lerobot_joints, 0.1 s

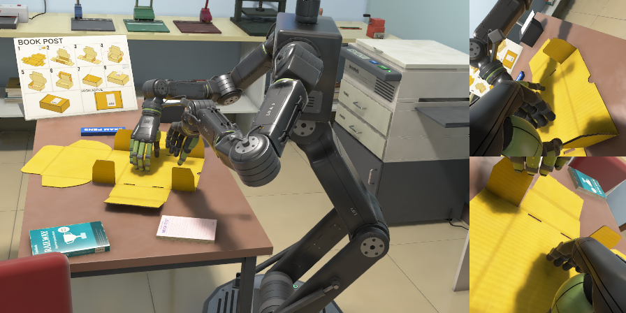R joints 39 18 -50 88 63 -73 -35, 444 3 24, -5 -2 -100, 14 99 -3, 87, tips 15 -4 124, 21 98 126, 4 98 126, -13 98 122, -28 98 106. L joints 29 64 -54 137 56 -47 -20, 335 127 102, 31 -4 -95, -17 98 -10, 25, tips 15 -27 124, 21 -66 126, 4 -67 125, -12 -68 122, -28 -69 109. Torso joints 432. Base. Camera 138 1577 762, 3 -91 -40, -100 -6 8
{"right_j1.pos": 38.9, "right_j2.pos": 17.7, "right_j3.pos": -49.6, "right_j4.pos": 87.6, "right_j5.pos": 62.5, "right_j6.pos": -73.3, "right_j7.pos": -35.3, "right_grip.pos": 91, "right_thumb_x.pos": 14.9, "right_thumb_y.pos": -4.4, "right_thumb_z.pos": 124.1, "right_index_x.pos": 21.4, "right_index_y.pos": 98.1, "right_index_z.pos": 125.5, "right_middle_x.pos": 3.8, "right_middle_y.pos": 97.6, "right_middle_z.pos": 125.5, "right_ring_x.pos": -12.8, "right_ring_y.pos": 98.1, "right_ring_z.pos": 121.7, "right_little_x.pos": -27.9, "right_little_y.pos": 98.0, "right_little_z.pos": 105.7, "left_j1.pos": 29.4, "left_j2.pos": 63.6, "left_j3.pos": -54.4, "left_j4.pos": 136.5, "left_j5.pos": 55.6, "left_j6.pos": -46.9, "left_j7.pos": -19.9, "left_grip.pos": 26, "left_thumb_x.pos": 15.1, "left_thumb_y.pos": -26.8, "left_thumb_z.pos": 124.4, "left_index_x.pos": 21.1, "left_index_y.pos": -66.3, "left_index_z.pos": 125.6, "left_middle_x.pos": 4.2, "left_middle_y.pos": -66.7, "left_middle_z.pos": 125.0, "left_ring_x.pos": -12.1, "left_ring_y.pos": -67.9, "left_ring_z.pos": 121.7, "left_little_x.pos": -27.9, "left_little_y.pos": -69.5, "left_little_z.pos": 109.3, "t1.pos": 432.1, "forward.pos": 0.0, "left.pos": 0.0, "turn_left.pos": 0.0}

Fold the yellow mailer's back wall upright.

{"right_j1.pos": 38.0, "right_j2.pos": 17.3, "right_j3.pos": -50.0, "right_j4.pos": 85.6, "right_j5.pos": 62.1, "right_j6.pos": -71.6, "right_j7.pos": -37.0, "right_grip.pos": 91, "right_thumb_x.pos": 15.0, "right_thumb_y.pos": -4.2, "right_thumb_z.pos": 124.2, "right_index_x.pos": 21.3, "right_index_y.pos": 97.4, "right_index_z.pos": 125.5, "right_middle_x.pos": 3.8, "right_middle_y.pos": 97.0, "right_middle_z.pos": 125.5, "right_ring_x.pos": -12.7, "right_ring_y.pos": 97.5, "right_ring_z.pos": 121.6, "right_little_x.pos": -27.6, "right_little_y.pos": 98.5, "right_little_z.pos": 105.7, "left_j1.pos": 30.4, "left_j2.pos": 64.1, "left_j3.pos": -55.3, "left_j4.pos": 136.6, "left_j5.pos": 57.3, "left_j6.pos": -47.3, "left_j7.pos": -23.8, "left_grip.pos": 26, "left_thumb_x.pos": 15.2, "left_thumb_y.pos": -26.5, "left_thumb_z.pos": 124.4, "left_index_x.pos": 20.6, "left_index_y.pos": -66.6, "left_index_z.pos": 125.5, "left_middle_x.pos": 4.2, "left_middle_y.pos": -66.8, "left_middle_z.pos": 125.0, "left_ring_x.pos": -12.1, "left_ring_y.pos": -68.6, "left_ring_z.pos": 121.6, "left_little_x.pos": -27.7, "left_little_y.pos": -69.9, "left_little_z.pos": 109.0, "t1.pos": 432.1, "forward.pos": 0.0, "left.pos": 0.0, "turn_left.pos": 0.0}
